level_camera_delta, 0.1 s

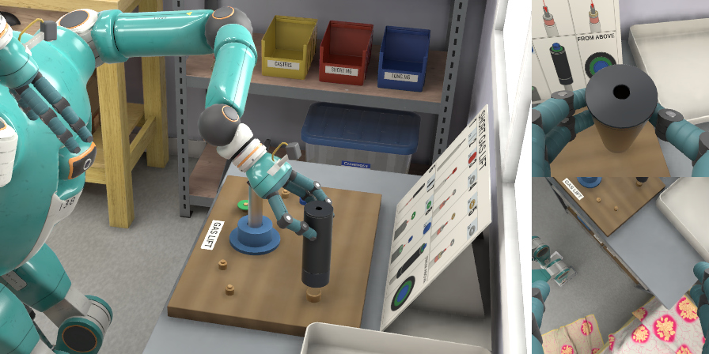R -289 600 1114, 40 90 17, 62 -13 -77, 126, tips 0 -75 146, 12 74 147, -12 74 147. L 104 853 1248, 71 61 -34, -43 0 -90, 42, tips 0 30 145, 12 -29 146, -12 -30 146. Base. Camera 1040, 1 52 85, 100 -2 0

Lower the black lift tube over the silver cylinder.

R500500500 L499454502500496500485t500475491i500520494m500522494
